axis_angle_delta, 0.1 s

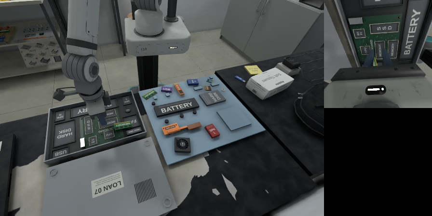R 562 -232 57, 0 0 -100, -98 -21 0, 24. Base. Camera 942 -92 536, -64 13 -76, 17 99 3

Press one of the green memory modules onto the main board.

position: 0.0 0.0 0.0; rotation: 0.88 0.29 -0.37 0.1
base: 0.0 0.0 0.0
